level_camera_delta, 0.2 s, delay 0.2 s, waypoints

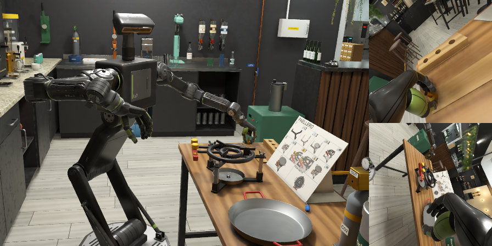R -140 421 1224, 37 91 -19, 62 -9 78, 27, tips 15 26 125, 21 68 126, 4 68 125, -13 69 122, -27 70 109. L 415 711 2074, 0 100 0, -98 0 -18, 17, tips 15 -30 124, 24 -62 125, 6 -62 125, -10 -42 56, -22 -42 51. Base. Camera 734, 1 28 96, 100 -5 0

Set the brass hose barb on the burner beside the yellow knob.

R500500500500500500501t500500500i500501500m500501500r500500500l499500500 L500472499500500500486t501483495i499508498m500509496r500499499l500500500 B500500500
